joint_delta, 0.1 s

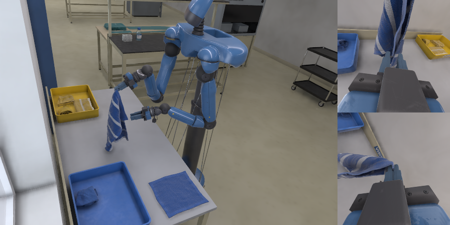R joints -36 24 130 -32 -97 -64, 560 -9 1305, 88 -1 -47, 46 -18 87, 5. L joints -30 -21 130 -15 -38 16, 468 33 1105, 89 -33 -31, -34 -94 1, 22. Torso joints 796. Base. Camera 971 1324 2045, -44 -72 -54, -88 45 11

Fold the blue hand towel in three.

R499499501499502501498 B500500500
